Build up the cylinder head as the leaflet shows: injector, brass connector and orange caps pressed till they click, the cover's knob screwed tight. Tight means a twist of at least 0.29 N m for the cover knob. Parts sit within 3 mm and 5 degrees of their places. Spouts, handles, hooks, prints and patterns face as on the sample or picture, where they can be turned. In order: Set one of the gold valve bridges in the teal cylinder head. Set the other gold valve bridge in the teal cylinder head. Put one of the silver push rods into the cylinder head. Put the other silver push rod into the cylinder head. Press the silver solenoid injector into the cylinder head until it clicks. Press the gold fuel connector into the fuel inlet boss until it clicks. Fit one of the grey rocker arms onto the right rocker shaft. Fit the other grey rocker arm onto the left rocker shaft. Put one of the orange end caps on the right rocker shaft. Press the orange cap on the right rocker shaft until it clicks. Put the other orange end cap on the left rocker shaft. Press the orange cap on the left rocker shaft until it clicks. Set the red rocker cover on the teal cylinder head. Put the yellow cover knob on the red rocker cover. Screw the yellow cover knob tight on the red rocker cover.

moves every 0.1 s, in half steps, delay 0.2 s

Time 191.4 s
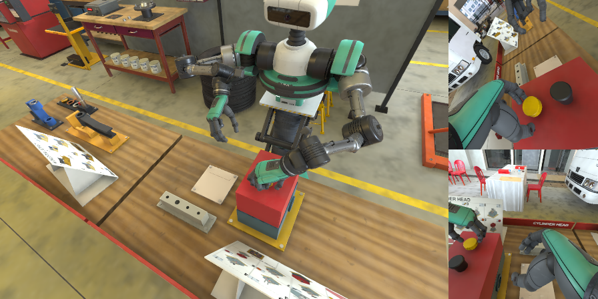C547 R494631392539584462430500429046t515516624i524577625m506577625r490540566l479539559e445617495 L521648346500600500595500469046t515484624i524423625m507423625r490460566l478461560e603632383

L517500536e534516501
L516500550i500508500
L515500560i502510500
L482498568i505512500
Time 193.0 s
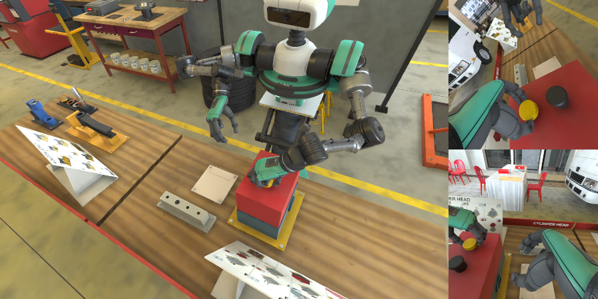C547 R494631391539584462430500429046t515516624i524577625m506577625r490540566l479539559e445617495 L521648352500600499596500471040t512478624i524423625m507423625r490460566l478461560e606635384

L499500502500478500500t501503500
L500500500502472501500t503503501
L500498500500468500500t505503501
L500498500500470500500t505503501
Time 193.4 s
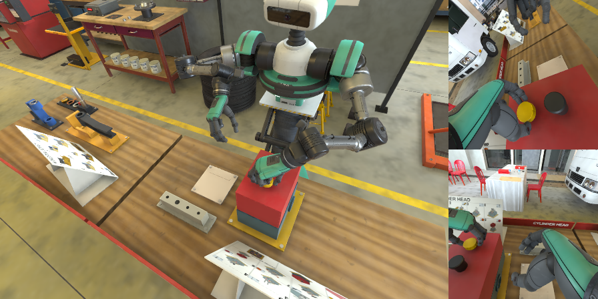C547 R494631391539584462430500429046t515516624i524577625m506577625r490540566l479539559e445617495 L521648353500600500599500486043t510481624i524423625m507423625r490460566l478461560e609637384

L499500502500476500500
L500500500500482500500
L500500500500488500500
hold
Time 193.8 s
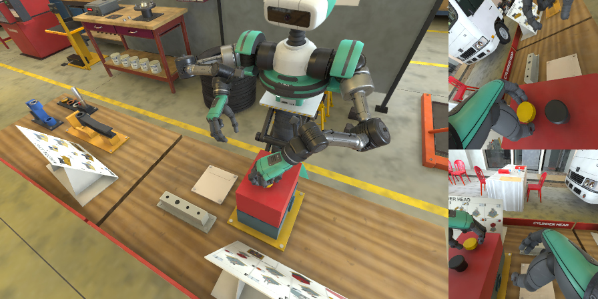C547 R495631392539584462430500429046t515516624i524577625m506577625r490540566l479539559e445617495 L521648353500600500600500505045t515483625i524423625m507423625r490460566l478461560e612638385

hold
hold
L503498503497500501500
L504498506e513498498
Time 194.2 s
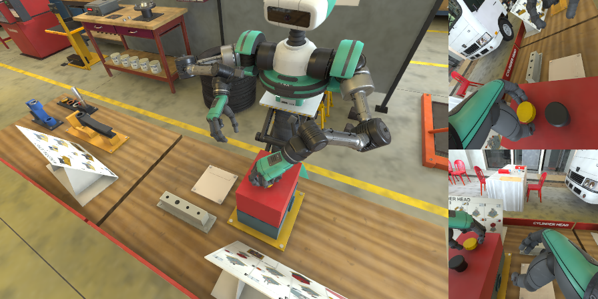C547 R495631392539584462430500429046t515516624i524577625m506577625r490540566l479539559e445617495 L521648353500600500600500507045t515483625i524423625m507423625r490460566l478461560e612638385

hold
hold
hold
Lt500494500i500505500m500506500
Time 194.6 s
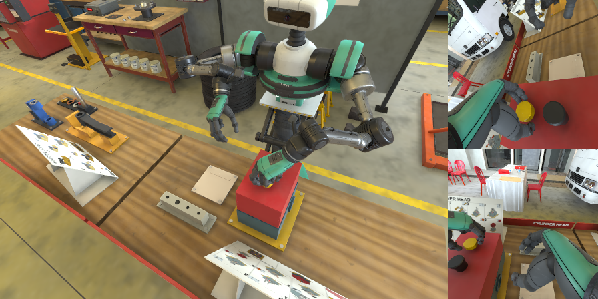C547 R495631392539584462430500429046t515516624i524577625m506577625r490540566l479539559e445617495 L522648353499600499600501507045t515483625i524423625m507423625r490460566l478461560e614638384

Lt500488500i500511500m500511500
Lt500494499i500502500m499502500
Lt501486497i499505499m499506498r500500498l501500498
Lt503472491i498511497m499512495r500500497
Lt504464486i498517495m499518493l501500497
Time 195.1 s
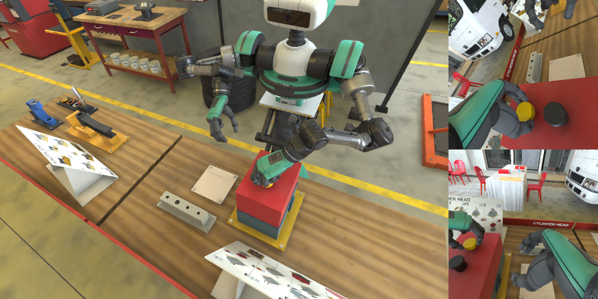C547 R494631392539584462430500429046t515516624i524577625m506577625r490540566l479539559e445617495 L521648353499600499600501507036t515478625i524428625m506427626r490460566l478461560e614638384

Lr500500497
Lt503467487i498518495m500520493r500500497l501500497
Lt501475492i498514497m501516495
Lt501472490i498515496m500518494r500500497l500500498
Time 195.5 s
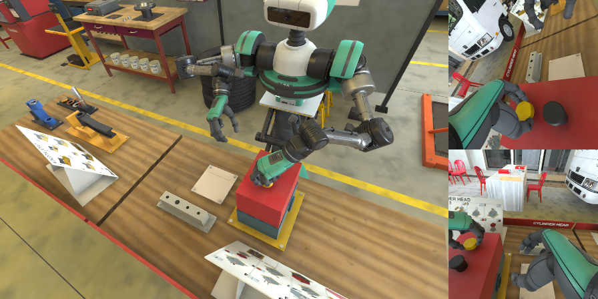C547 R495631392539584462430500429046t515516624i524577625m506577625r490540566l479539559e445617495 L522648354499600499600501507032t516475624i524429625m505427625r490460562l479461556e614638385

Lt501475492i498513497m500516495l500500498
L500498500500508500500m500515495r500499497l500500498
L500498500500522500500l500499498
L500498500500532500500t501472491i498514497m500516495
L500498500500536500500t500468489i498517496m500518494r499499498l500499499
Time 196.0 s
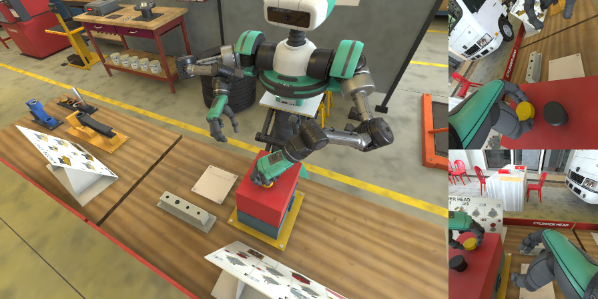C547 R495631392539584462430500429046t515516624i524577625m506577625r490540566l479539559e445617495 L522648354499600499600501505032t516476624i524429625m506427625r490460559l479461553e613638384

L499500502500534500500t499465486i498519495m500519493l500499499
L501500504500532500500t497463485i498520494
L501498504501526498500t495463485r500498499l500499499
L502498505501518498500t493464485
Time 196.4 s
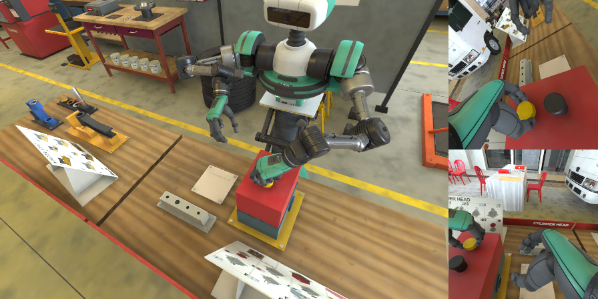C547 R494631391539584462430500429046t515516624i524577625m506577625r490540566l479539559e445617495 L522648353499600499598501479031t521475624i524429625m505430625r490459557l478459552e609636384

L501498503499496502500
Lt490464485
hold
Lt489464485
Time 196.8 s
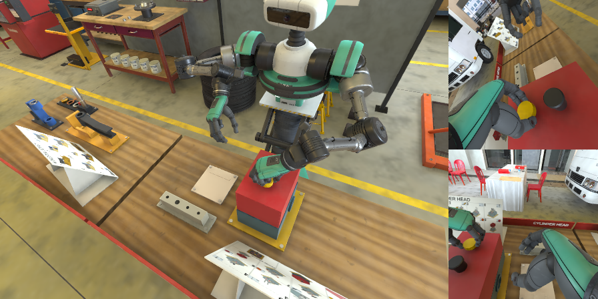C547 R494631391539584462430500429046t515516624i524577625m506577625r490540566l479539559e445617495 L521648352499600499596501474031t523475624i523429625m505430625r490457556l478458551e608636384

hold
Lt492473491i499514497m500512496
Lt497492498i500504499m500504499
Lt500501500i500499500m500499500
Lt500501500i500499500m501499500
Lt499502500i500498500m501498500
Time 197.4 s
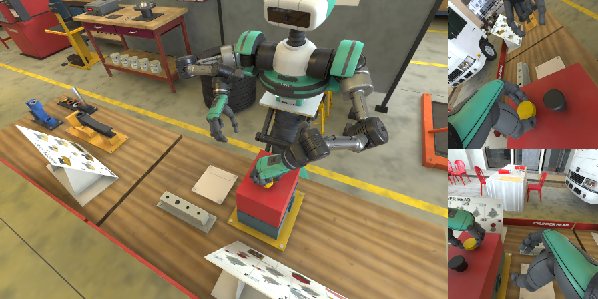C547 R495631391539584462430500429046t515516624i524577625m506577625r490540566l479539559e445617495 L521648353498600499597501476033t523476624i524428625m505429626r490457556l478458551e609636384

Lt499502500i500498500m501498500
Lt497507500i500494500m501493500r500501502l500501501
Lt495512500i500490500m501487499r500502504l500501504
Lt494510500i500493500m501490500r500501503l500501503
Lt495506500m500496500r500501506l501501505
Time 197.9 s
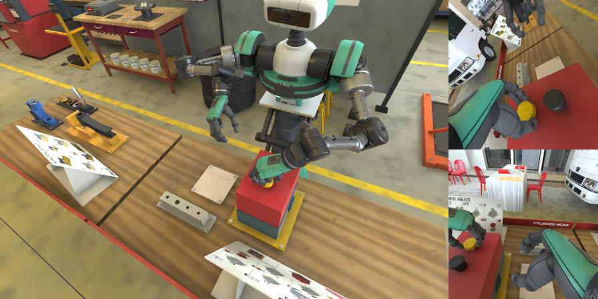C547 R495631392539584462430500429046t515516624i524577625m506577625r490540566l479539559e445617495 L522648353498600499597501475043t522481624i524423626m506424626r490458557l478459551e608636384

Lm500501500l500500503
Lt498500500r500500504l500500503
Lr500500502l500500502
Lr500500502
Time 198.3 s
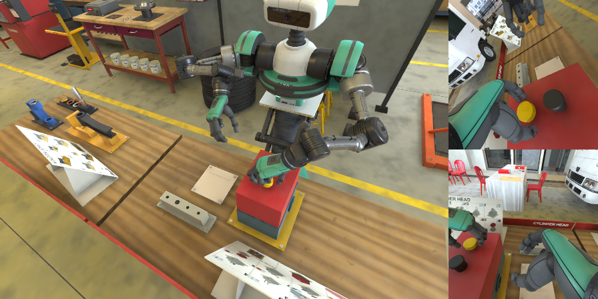C547 R495631392539584462430500429046t515516624i524577625m506577625r490540566l479539559e445617495 L522648353498600499597501475057t516489624i524418626m506417625r490459563l478460557e608636384

hold
Ll501500501
Lr500501501
hold
L500496500l500501501
L500482500
L500466500
L499446502
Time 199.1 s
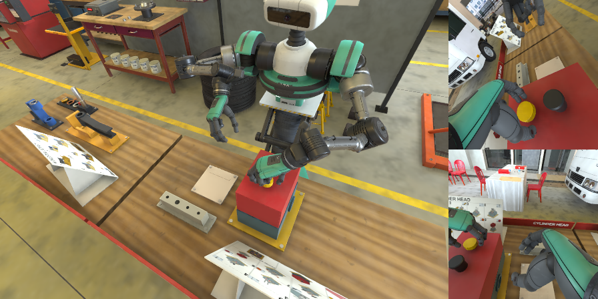C547 R495631392539584462430500429046t515516624i524577625m506577625r490540566l479539559e445617495 L522647353498600499597501475056t515489624i524418626m506418625r490460566l479461559e608635384

L499432502
L500426500
L500432500
L500446500
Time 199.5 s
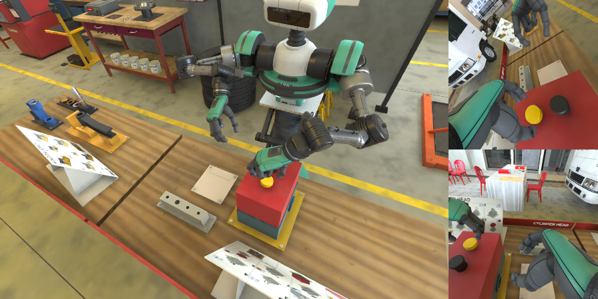C547 R495631392539584462430500429046t515516624i524577625m506577625r490540566l479539559e445617495 L522636353498600499597501475056t515489624i524418626m506418625r490460566l478461560e605629382

L500464500
L502482501
hold
hold
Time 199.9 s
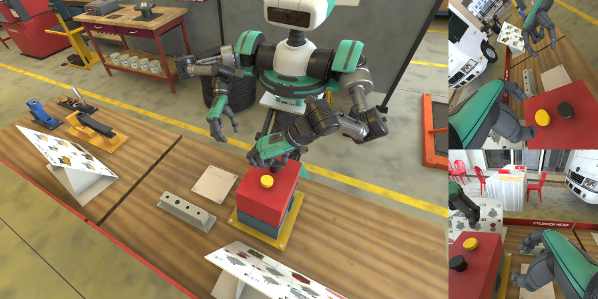C547 R495631392539584462430500429046t515516624i524577625m506577625r490540566l479539559e445617495 L521626353498600499597501475056t515489624i524418626m506418625r490460566l478461560e603624382

hold
hold
hold
hold
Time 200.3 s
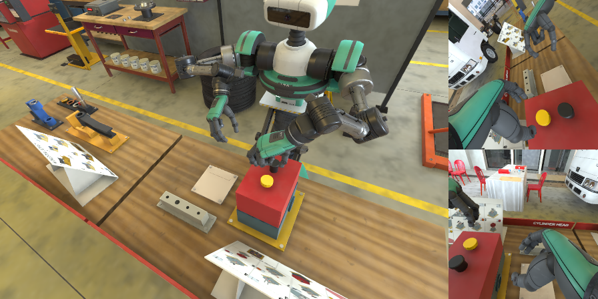C547 R495631392539584462430500429046t515516624i524577625m506577625r490540566l479539559e445617495 L522625353498600499597501475056t515489624i524418626m506418625r490460566l478461560e603624382

hold
hold
hold
hold
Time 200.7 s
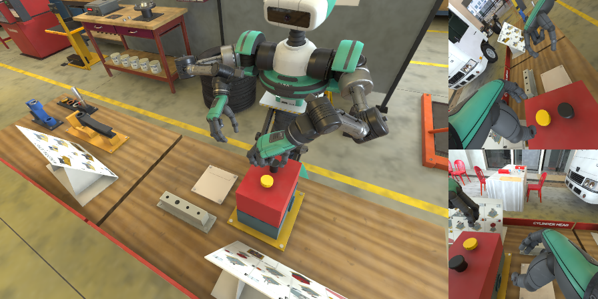C547 R495631392539584462430500429046t515516624i524577625m506577625r490540566l479539559e445617495 L522625353498600499597501475056t515489624i524418626m506418625r490460566l478461560e603624382

done
